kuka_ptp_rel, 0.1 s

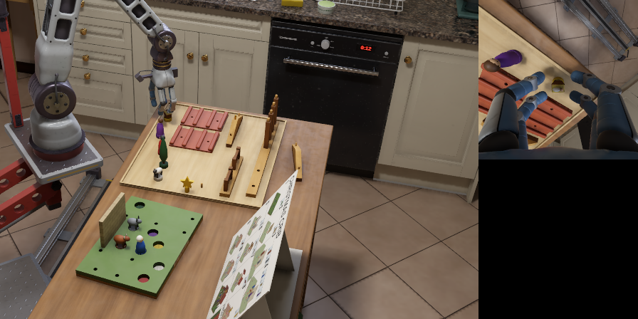R joints 9 8 135 0 36 -91, 643 -53 66, 0 0 -100, 12 99 0, 39, tips 18 -28 147, 18 27 147, -18 27 146, -18 -27 146. Torso joints 383. Base. Camera -267 -1791 1253, 47 66 -58, 83 -55 5

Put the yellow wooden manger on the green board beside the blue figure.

PTP_REL {A1 -0.03, A2 0.67, A3 0.26, A4 0.00, A5 -0.91, A6 0.03}
GRIP(39.7)
